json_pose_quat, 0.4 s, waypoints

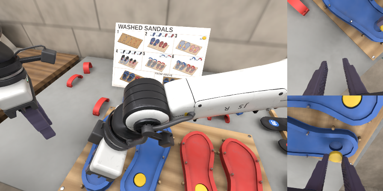R 267 184 74, -6 50 -86, -99 -11 0, 30. L 299 340 114, 0 -1 -100, -60 -80 1, 35. Base. Camera 151 22 435, 72 20 -66, 26 -96 0
{"right": {"position": [0.267, 0.184, 0.074], "rotation": [0.172, -0.720, 0.643, 0.196], "gripper": 0.030}, "left": {"position": [0.299, 0.340, 0.114], "rotation": [0.004, 0.948, -0.318, -0.001], "gripper": 0.035}, "base": [0.000, 0.000, 0.000]}

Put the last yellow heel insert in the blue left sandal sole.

{"right": {"position": [0.268, 0.184, 0.054], "rotation": [0.173, -0.724, 0.640, 0.190], "gripper": 0.000}}
